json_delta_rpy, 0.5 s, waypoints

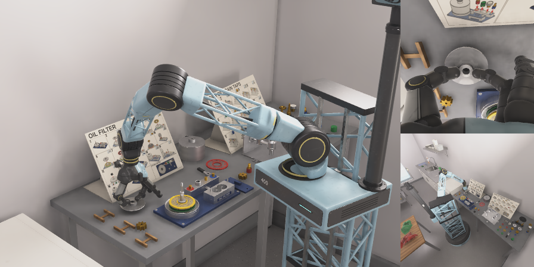R 449 -532 27, 0 0 -100, -99 -17 0, 24, tips 0 -27 158, 30 108 169, 0 20 160, -30 111 168. Base. Camera 1288 1243 1209, -50 -76 -41, -84 54 1

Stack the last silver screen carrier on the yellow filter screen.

{"arm": {"position": {"x": -59.8, "y": 53.3, "z": 109.2}, "rotation": {"roll": 0.0, "pitch": 0.1, "yaw": -5.2}, "grip": 0.06, "thumb": {"thumb_x": 0.0, "thumb_y": 10.7, "thumb_z": -4.2}, "index": {"index_x": 0.0, "index_y": -11.6, "index_z": 6.0}, "middle": {"middle_x": 0.0, "middle_y": -16.0, "middle_z": -7.2}, "ring": {"ring_x": 0.0, "ring_y": -11.1, "ring_z": 6.1}}, "base": {"forward": 0.1, "left": 0.0, "turn_left": 0.0}}
